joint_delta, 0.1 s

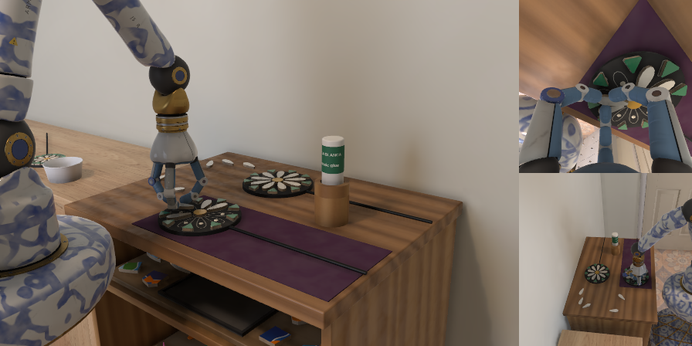R joints -18 16 -21 133 7 36 73, 372 -17 23, -5 -2 -100, 15 -99 2, 16, tips 0 -15 132, 13 6 132, -16 10 133. Torso joints 489. Base. Camera -233 -760 391, 72 62 -31, 65 -76 -3

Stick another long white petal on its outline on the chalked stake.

R492502491502506500543485t500503498i494501497m508494494 B500500500
